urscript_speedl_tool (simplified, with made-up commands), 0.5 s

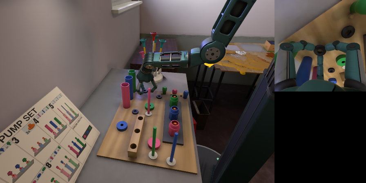R 36 513 740, 0 100 0, 32 0 -95, 31, tips 0 -25 136, 20 12 136, -20 12 136. Base. Camera 549, -1 56 83, 100 2 0

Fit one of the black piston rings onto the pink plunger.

speedl(in_tool([-0.016, 0.057, -0.216, 0.00, 0.00, -0.26]), a=5)
rq_move(226)
set_thumb([0.000, 0.000, 0.000])
set_index([0.000, 0.000, 0.000])
set_middle([0.000, 0.000, 0.000])
set_base([0.000, 0.000, 0.000])
